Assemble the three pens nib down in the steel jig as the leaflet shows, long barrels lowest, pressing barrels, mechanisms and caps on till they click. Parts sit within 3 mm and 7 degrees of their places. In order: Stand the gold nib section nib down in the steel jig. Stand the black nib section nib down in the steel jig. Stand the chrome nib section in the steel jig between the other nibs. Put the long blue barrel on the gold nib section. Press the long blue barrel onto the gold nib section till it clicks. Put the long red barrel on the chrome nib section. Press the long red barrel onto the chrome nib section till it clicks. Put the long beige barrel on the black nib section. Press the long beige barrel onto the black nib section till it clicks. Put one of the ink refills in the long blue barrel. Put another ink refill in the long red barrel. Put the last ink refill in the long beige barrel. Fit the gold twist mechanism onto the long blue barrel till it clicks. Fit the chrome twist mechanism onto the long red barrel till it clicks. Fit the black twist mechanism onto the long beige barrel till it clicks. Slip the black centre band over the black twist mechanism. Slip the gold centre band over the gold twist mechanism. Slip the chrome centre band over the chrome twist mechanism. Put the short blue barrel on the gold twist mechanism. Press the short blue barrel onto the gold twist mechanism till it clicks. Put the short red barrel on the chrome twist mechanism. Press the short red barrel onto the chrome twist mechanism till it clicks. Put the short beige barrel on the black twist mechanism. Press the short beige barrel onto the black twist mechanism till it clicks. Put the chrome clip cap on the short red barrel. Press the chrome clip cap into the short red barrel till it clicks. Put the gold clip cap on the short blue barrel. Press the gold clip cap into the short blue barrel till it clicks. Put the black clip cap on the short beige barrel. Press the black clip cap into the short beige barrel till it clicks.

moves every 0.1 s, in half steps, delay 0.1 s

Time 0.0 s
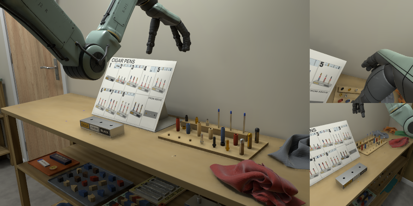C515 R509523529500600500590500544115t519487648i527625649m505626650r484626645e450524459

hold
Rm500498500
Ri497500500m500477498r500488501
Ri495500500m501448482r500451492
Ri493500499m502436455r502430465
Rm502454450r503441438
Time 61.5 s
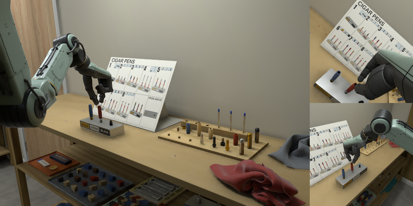C515 R441571536504600504560495579000t519545649i521569650m508552589r487549580e415548428

Rt500504500i501495500
Rt500505500i501495500
Rt500501499i500498499
R500502500t501506498i501493498m500500498r500500498
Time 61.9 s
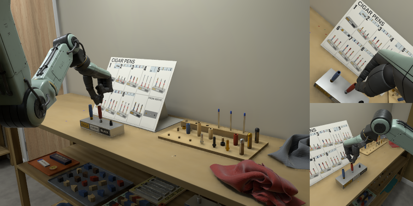C515 R441571536504600504560495579000t519548649i522565651m508552590r487549580e415548428

R501508501m500500496r500500496
R501514504501500501500t500505499i500495499
R500512503i500496499m500500496r500500496
R501510499m500500497r500501497
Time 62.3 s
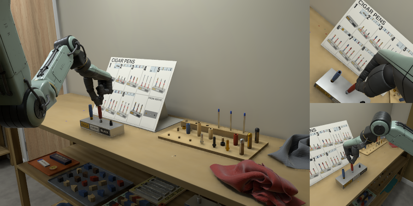C515 R441574536503600504561495579000t519549649i522564650m508552585r487549575e415548427

R501506496m500500497
R503508494t501506498i501494498
R501516496t501510497i502489496m500500498r500500499
R500520497t501512496i502488495m500500497r500501497
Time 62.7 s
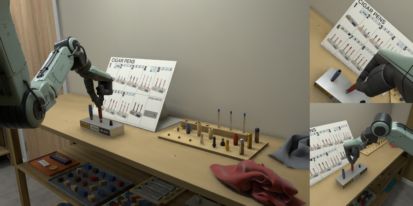C515 R441574536503600505561494579000t519550648i522564650m508552582r487550573e415548426

R499524499i502488496m500500496
R499524499r500501497
Rm500501497r500501497
R500520497
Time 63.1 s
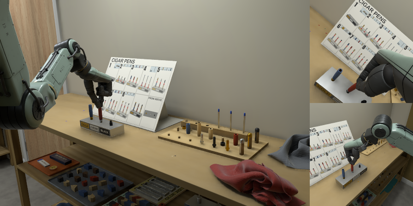C515 R441575536503600505561494579000t518550648i522563650m508553578r487551569e415548426

Rm500501498
R501518499
R501512499
R500506500
R500500500
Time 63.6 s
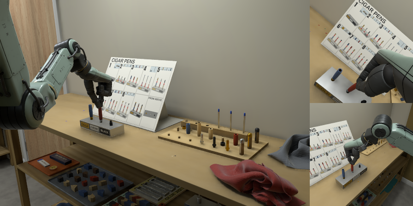C515 R441575536503600505561494579000t518550648i522563650m508554576r487551568e415548426

R501492499
R501484499
R503478497r500500499
R506478494
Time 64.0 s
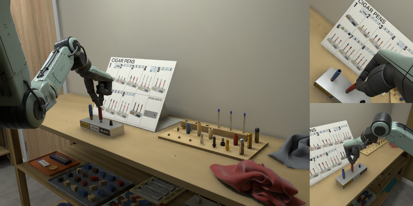C515 R441573536503600504560495579000t518550648i522563650m508554576r487551568e415548427

R507484496
hold
R501498499
hold
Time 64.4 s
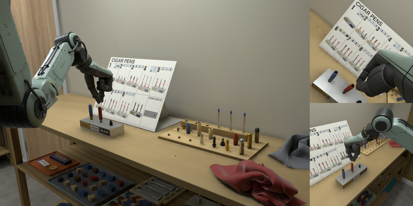C515 R442570535503600504560495579000t518550648i522563650m508554576r487551567e415548427

Rt502504499i501495498m500501498r500501499
R510502496t501501499i501498499m500501499r500501500
R528502492t501494500i500505500m500499505r500498505
R550504485t500487500i498513500m500498511r500497508
R574506478t500486500i498514500m500499509r500495509
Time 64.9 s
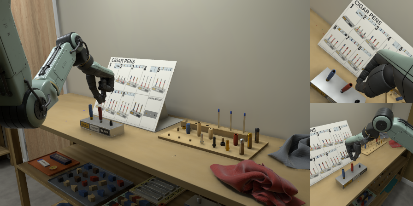C515 R446570533503600504560495579000t519546648i523566650m508553578r487550570e417548426

R592506471r500498508
R598506468m500500503r500500505
R600508468m500500503r500501503
R600508468
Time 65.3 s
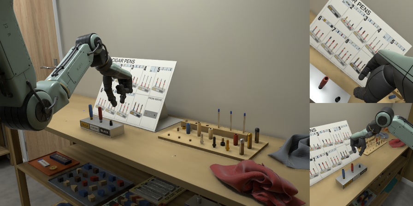C515 R467572527503600504560495580012t519534648i521578650m508553586r487548579e422548424

R600506468m500500502
R600506468m500500502
R602508466
R602506466m500500501
